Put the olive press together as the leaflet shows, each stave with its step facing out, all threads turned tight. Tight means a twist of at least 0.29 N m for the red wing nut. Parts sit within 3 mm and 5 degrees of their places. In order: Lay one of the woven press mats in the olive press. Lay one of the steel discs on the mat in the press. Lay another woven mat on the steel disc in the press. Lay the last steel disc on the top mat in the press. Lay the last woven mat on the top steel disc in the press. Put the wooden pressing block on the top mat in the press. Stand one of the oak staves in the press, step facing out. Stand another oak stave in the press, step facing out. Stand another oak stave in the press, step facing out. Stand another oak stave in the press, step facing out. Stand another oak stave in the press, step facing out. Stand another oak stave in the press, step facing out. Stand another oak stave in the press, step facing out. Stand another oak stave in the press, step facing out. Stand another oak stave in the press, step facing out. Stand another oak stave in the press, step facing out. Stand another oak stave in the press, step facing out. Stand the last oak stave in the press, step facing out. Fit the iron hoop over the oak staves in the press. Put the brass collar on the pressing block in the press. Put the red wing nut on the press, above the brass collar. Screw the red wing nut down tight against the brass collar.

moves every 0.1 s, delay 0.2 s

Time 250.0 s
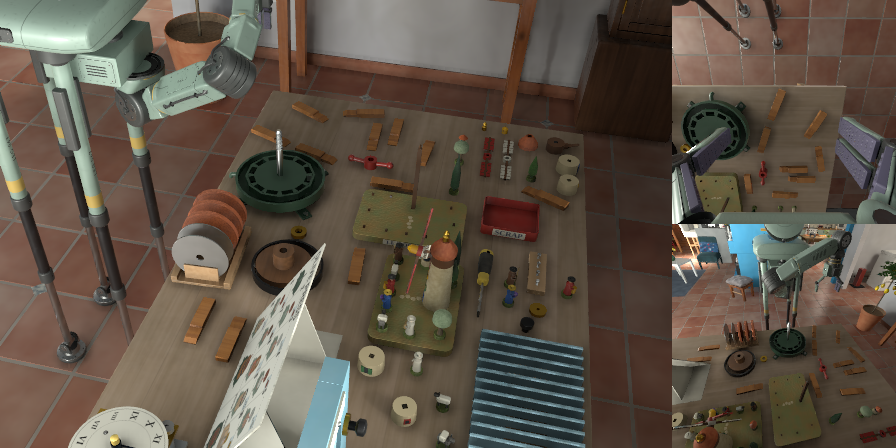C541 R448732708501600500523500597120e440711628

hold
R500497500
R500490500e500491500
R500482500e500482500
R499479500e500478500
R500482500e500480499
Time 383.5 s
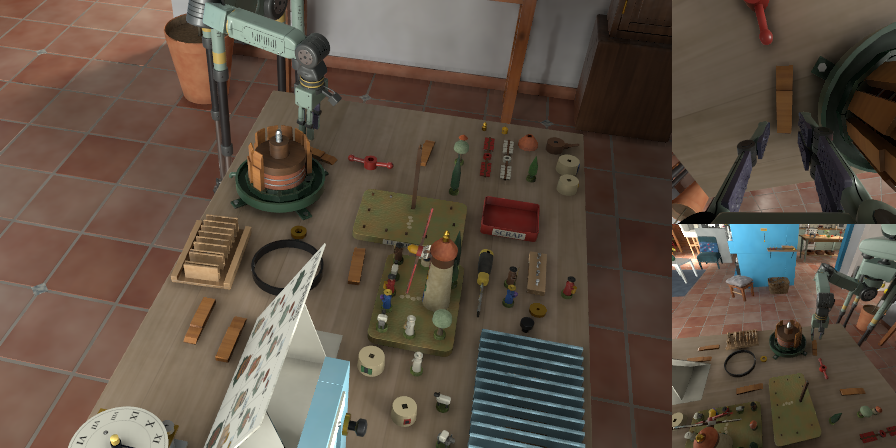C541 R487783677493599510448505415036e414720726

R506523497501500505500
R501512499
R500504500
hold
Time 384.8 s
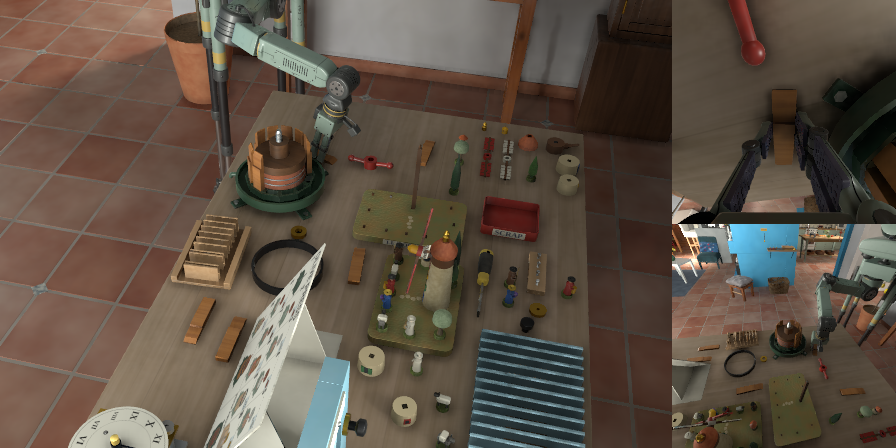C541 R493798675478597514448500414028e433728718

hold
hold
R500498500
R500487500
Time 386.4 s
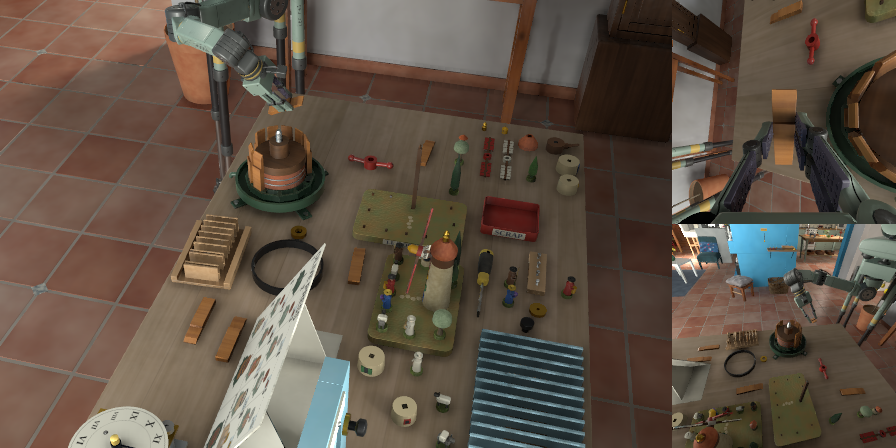C541 R466758675554577534485549414027e395735733

R451502471479510471500
R459514465475514476500
R471524462475517482500
R484529465478516489500
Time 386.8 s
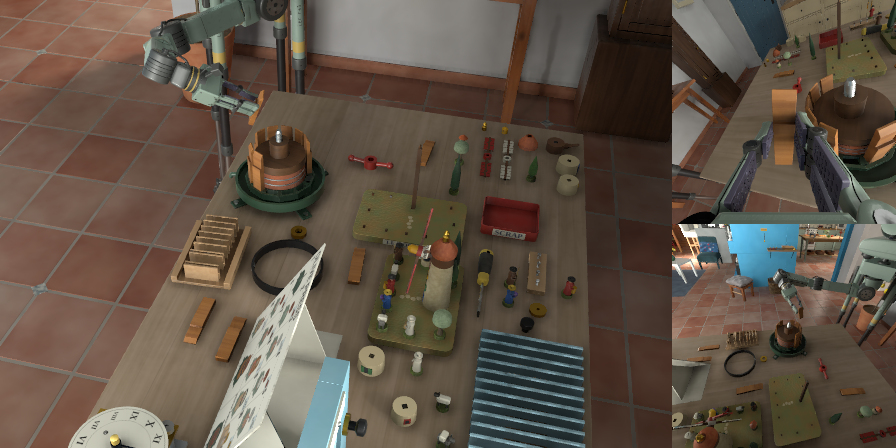C541 R442755662590543508495528404027e382759744

R497529471484513494500
R508525481491508497500
R514519489496503499500e504513502
R512510496
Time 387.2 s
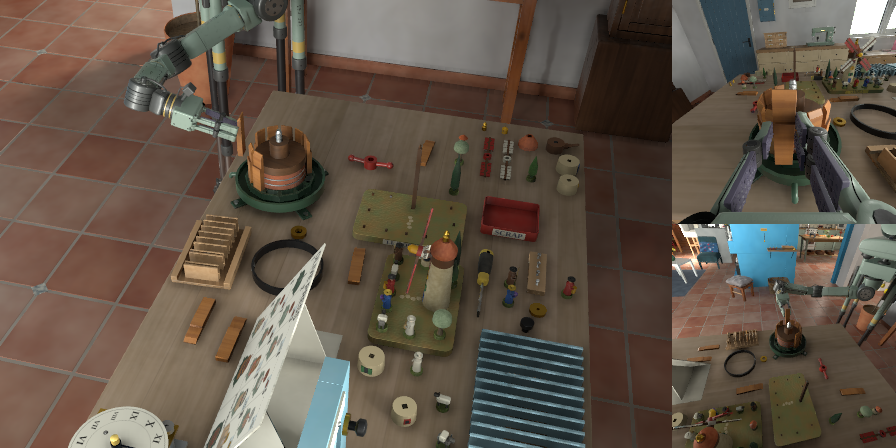C541 R436765649594527481479503402027e381772748

hold
hold
hold
R506502498
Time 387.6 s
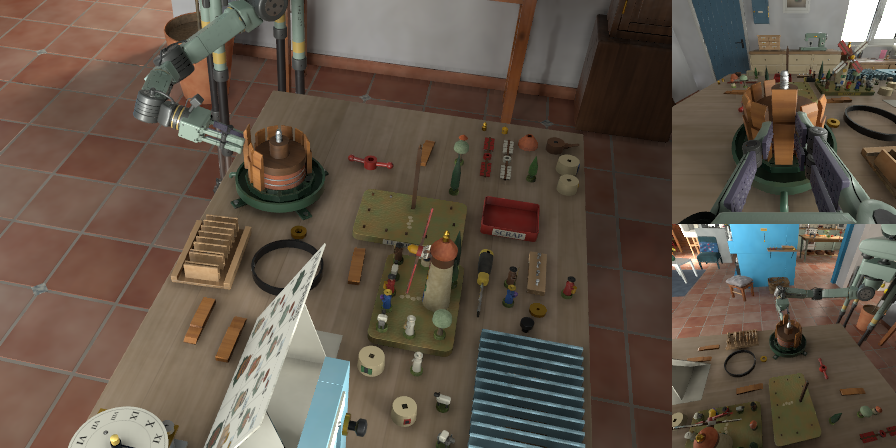C541 R440770646594526478477500403027e382775748

R511503497
R509505498
R502507499
R499509500
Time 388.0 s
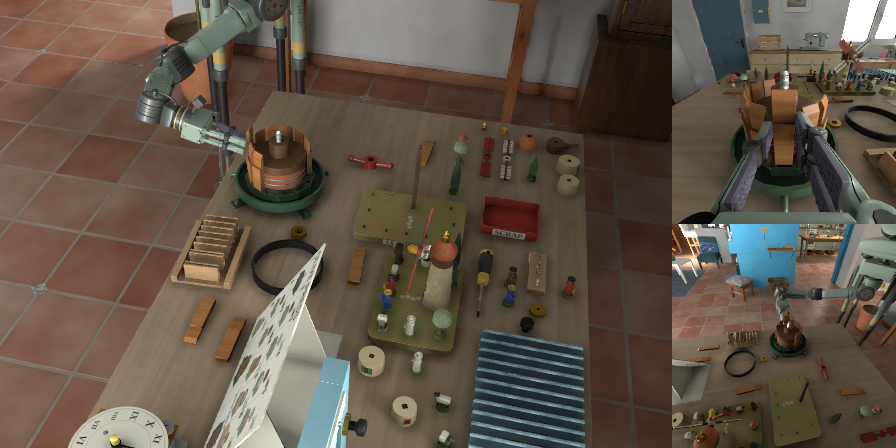C541 R442771646594526478477500403027e383776748

R500510500
R500511500
R501513500
R500507500
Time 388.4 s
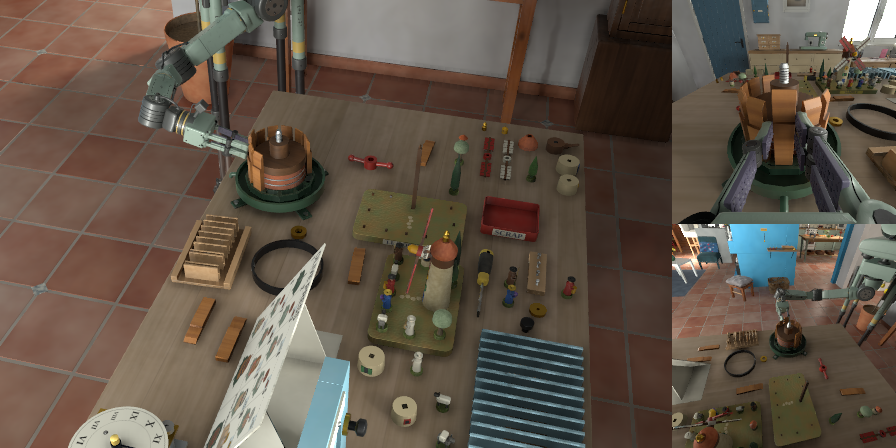C541 R443774646594526478477500403027e384778748

hold
R501500500
hold
R501500500500500500510
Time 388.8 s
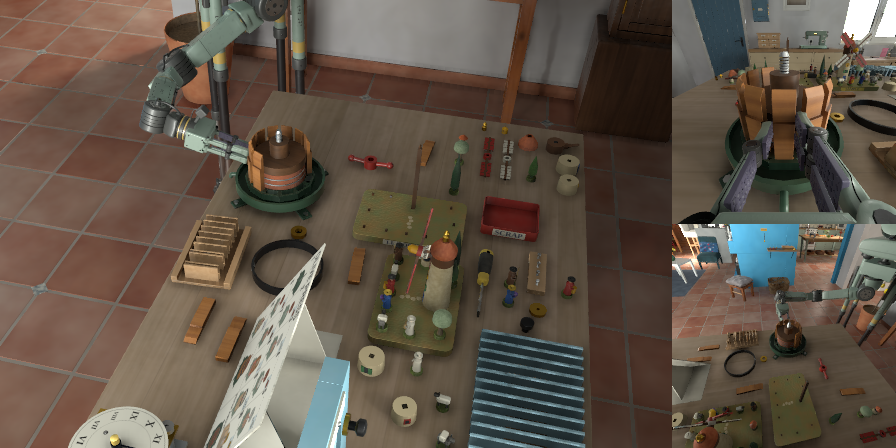C541 R443778646594526478477500403027e384779748

R500500500500500500505
R500500500
hold
R499500500
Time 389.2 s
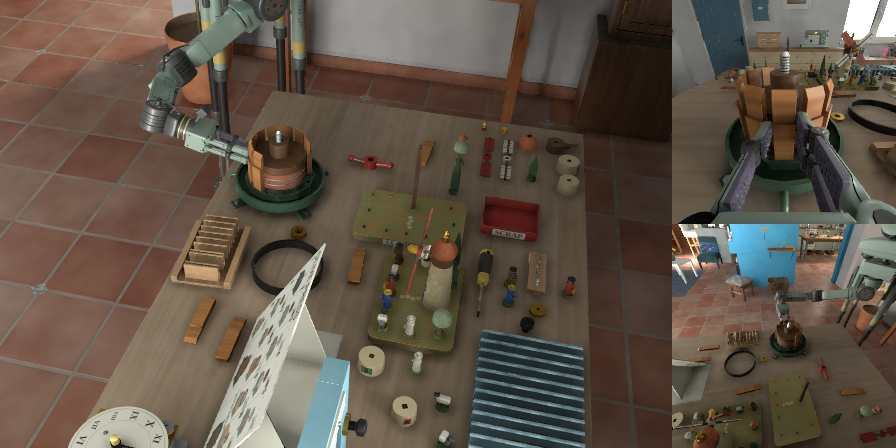C541 R443778646594526478477500403033e384779748

R494498501
R488494503
R481487506500500501500
R480480509501499503504
